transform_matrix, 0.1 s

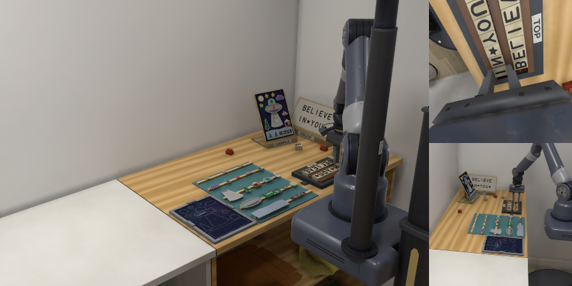R 367 -316 39, -1 0 -100, 100 1 -1, 28. Base. Camera -676 1090 844, 72 -57 -39, -62 -78 -1
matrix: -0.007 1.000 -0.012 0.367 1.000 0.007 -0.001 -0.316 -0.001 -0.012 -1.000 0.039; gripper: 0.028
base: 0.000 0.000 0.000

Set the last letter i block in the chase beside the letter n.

matrix: -0.009 1.000 -0.007 0.366 1.000 0.009 0.002 -0.314 0.002 -0.007 -1.000 0.034; gripper: 0.020
